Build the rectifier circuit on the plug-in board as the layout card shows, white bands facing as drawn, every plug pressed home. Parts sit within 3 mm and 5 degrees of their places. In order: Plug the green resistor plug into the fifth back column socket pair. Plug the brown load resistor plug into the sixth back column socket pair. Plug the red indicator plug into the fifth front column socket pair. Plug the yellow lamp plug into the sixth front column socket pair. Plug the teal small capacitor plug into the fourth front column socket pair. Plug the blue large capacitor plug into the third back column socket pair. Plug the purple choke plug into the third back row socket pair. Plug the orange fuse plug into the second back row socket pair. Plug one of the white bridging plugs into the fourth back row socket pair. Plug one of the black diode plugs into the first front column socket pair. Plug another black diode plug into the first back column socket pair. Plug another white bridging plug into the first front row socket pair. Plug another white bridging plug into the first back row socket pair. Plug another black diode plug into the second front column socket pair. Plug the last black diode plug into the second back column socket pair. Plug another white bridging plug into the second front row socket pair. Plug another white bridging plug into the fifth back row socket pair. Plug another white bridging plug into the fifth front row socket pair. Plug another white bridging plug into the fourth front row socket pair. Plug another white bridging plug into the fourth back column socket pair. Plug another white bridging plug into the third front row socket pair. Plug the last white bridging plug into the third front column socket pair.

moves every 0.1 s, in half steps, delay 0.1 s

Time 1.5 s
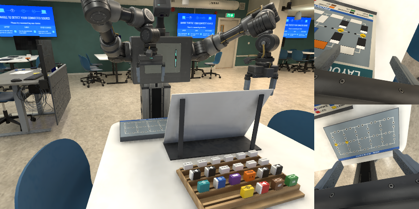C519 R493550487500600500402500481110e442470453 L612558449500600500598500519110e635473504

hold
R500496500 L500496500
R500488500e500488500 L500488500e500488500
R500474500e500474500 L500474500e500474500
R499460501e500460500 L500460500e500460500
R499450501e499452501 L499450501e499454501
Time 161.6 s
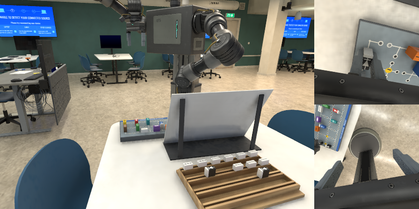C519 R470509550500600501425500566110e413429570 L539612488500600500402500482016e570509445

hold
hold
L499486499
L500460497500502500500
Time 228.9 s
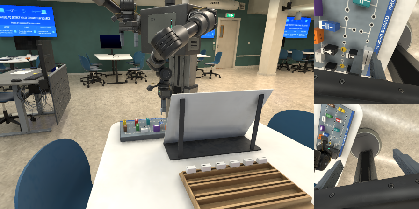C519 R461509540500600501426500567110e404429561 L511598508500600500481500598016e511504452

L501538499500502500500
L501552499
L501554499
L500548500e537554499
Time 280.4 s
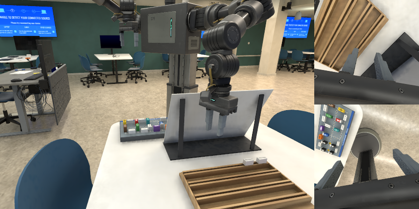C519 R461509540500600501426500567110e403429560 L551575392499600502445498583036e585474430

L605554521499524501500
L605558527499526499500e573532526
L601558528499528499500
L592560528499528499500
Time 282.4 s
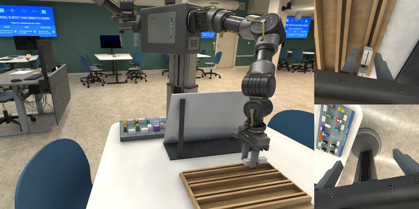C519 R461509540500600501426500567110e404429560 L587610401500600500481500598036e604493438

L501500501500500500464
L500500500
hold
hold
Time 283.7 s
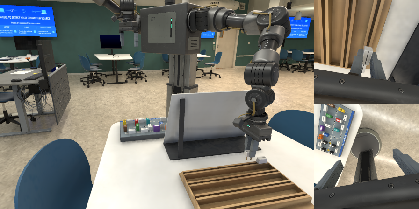C519 R461509540500600501426500567110e404429560 L586598400499600499481501598016e609487439

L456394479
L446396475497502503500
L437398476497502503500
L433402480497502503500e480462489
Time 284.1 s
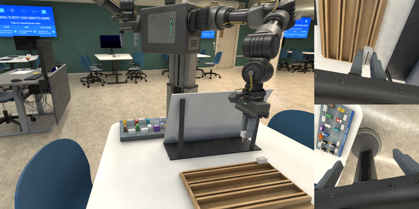C519 R461509540500600501426500567110e404429560 L577577396497600497483503598016e613479440

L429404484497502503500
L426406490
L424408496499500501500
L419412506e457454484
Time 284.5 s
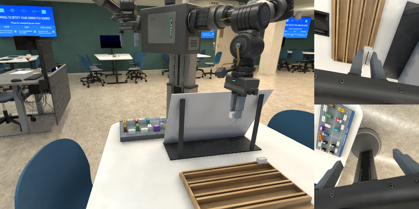C519 R461509541500600501426500567110e404429560 L563558393495600495484504599017e608472438

L418418518e455440487
L418424532501498501500e455438489
L419430547503496500500e456438494
L420440562504494499500e457448495
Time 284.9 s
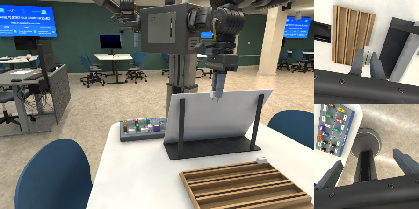C519 R461509540500600501426500567110e404429560 L544540399495600495482504598016e597458435

L423452573504494499500e455446498
L428464586504496499500e459456499
L434476594506496497500e458466498
L439490603506496497500e457482495
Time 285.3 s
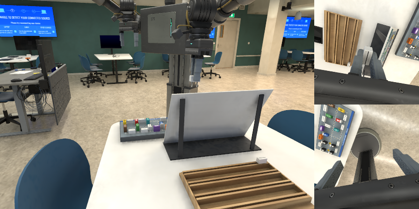C519 R461509540500600501426500567110e404429560 L532532413496600497479502598016e591451435

L444502604507496498500e453478497
L449516607507496498500e449476498
L452522610e442482497
L456530608504498499500e433496494
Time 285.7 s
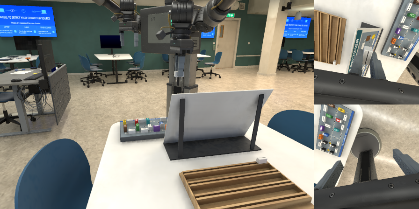C519 R461509541500600501426500567110e404429560 L521533433498600500476500597016e582446434

L456538608504498499500
L461546607
L461550604503500500500
L465554600
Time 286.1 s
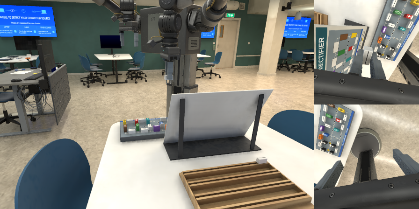C519 R461509541500600501426500567110e404429560 L512542457499600501475499597016e562447432

L466558598503502500500
L468564597501502499500
L468568594501502499500
L469572587500502500500
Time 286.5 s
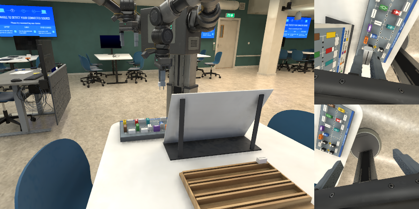C519 R461509541500600501426500567110e404429560 L506553474501600502476498597016e546453433

L470576585
L473580580499504501500
L474584575499504501500
L474590570499504501500
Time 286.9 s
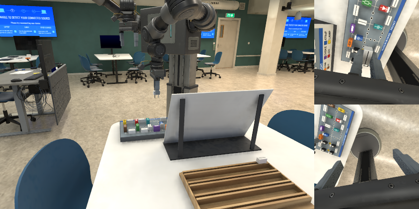C519 R461509541500600501426500567110e404429560 L500569490501600502478499598016e523468439

L476594563499504501500
L480596553499504501500e448592548
L485592538499504501500e467582540
L490576524499502501500
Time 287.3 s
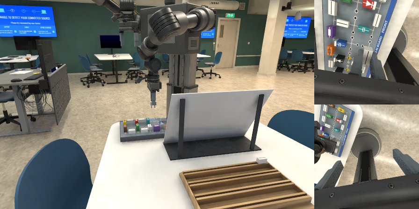C519 R461509541500600501426500567110e404429560 L496588502501600501480499598016e509487449

L496560513
L499534504
hold
hold
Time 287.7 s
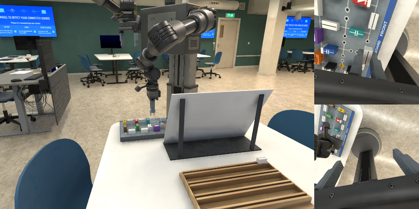C519 R461509540500600501426500567110e404429560 L495598505500600500481500598016e507498453

hold
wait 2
L501516501
L501536501500502500500
L503552500
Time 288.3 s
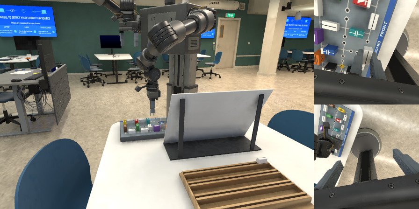C519 R461509541500600501426500567110e404429560 L495599505500600500481500598016e507499453

L501554499
L500546500
L500536500
L500526500
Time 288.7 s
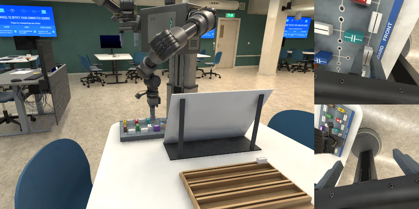C519 R461509541500600501426500567110e404429560 L495609505500600500482500598016e510507454

L500522500e511524503
L500516500e516526501
L500520500e518528501
Le511522503
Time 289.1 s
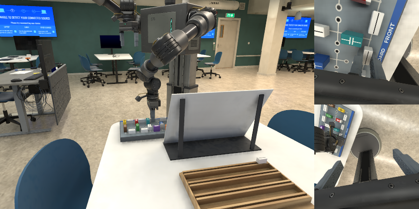C519 R461509541500600500426500567110e404429560 L495612505500600500482500598016e511510455

L500518500500500500500
L500508500
L501498499
L501496499
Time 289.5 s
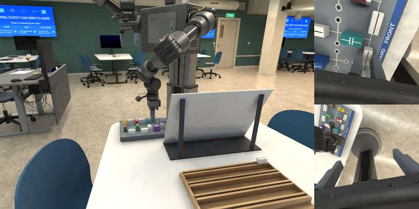C519 R461509541500600500426500567110e404429560 L495612505500600500482500598016e512512454

hold
hold
hold
hold
